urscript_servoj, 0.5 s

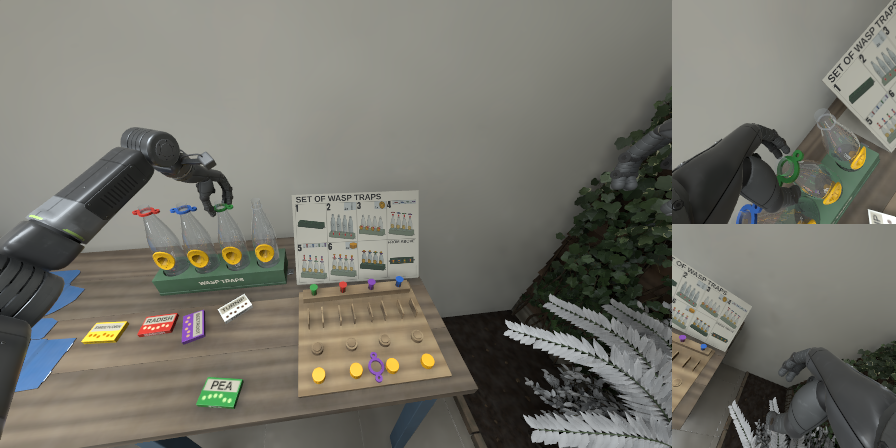R joints 125 79 -78 102 89 -101 26, 378 -441 481, 0 0 -100, 100 -8 0, 52, tips 15 13 124, 24 80 125, 7 80 125, -10 40 66, -21 39 59. L joints 83 43 -61 65 71 -73 6, 642 324 293, -1 0 -100, -98 21 1, 47, tips 15 -16 125, 24 -77 126, 7 -78 125, -10 -41 63, -22 -39 56. Torso joints 356. Base. Head 0 36. Camera 83 -1 643, 80 0 -59, 0 -100 0
servoj([2.1807, 1.3823, -1.3591, 1.7725, 1.5500, -1.7590, 0.4510]) # right
rq_move(117) # right
set_thumb([0.015, 0.013, 0.124]) # right
set_index([0.024, 0.080, 0.125]) # right
set_middle([0.007, 0.080, 0.125]) # right
set_ring([-0.010, 0.040, 0.066]) # right
set_little([-0.021, 0.039, 0.059]) # right
servoj([1.4532, 0.7456, -1.0634, 1.1293, 1.2365, -1.2694, 0.0974]) # left
rq_move(131) # left
set_thumb([0.015, -0.016, 0.125]) # left
set_index([0.024, -0.077, 0.126]) # left
set_middle([0.007, -0.078, 0.125]) # left
set_ring([-0.010, -0.041, 0.063]) # left
set_little([-0.022, -0.039, 0.056]) # left
set_torso([0.356])
set_base([0.000, 0.000, 0.0000])
set_head([0.0016, 0.6271])

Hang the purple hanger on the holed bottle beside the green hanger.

rq_move(118) # right
servoj([1.5357, 0.7156, -1.0433, 1.0817, 1.2427, -1.3518, 0.0776]) # left
rq_move(130) # left
set_index([0.024, -0.078, 0.126]) # left
set_middle([0.006, -0.078, 0.125]) # left
set_ring([-0.010, -0.040, 0.066]) # left
set_little([-0.022, -0.039, 0.060]) # left
set_base([0.000, 0.000, -0.0001])
set_head([0.0039, 0.6286])
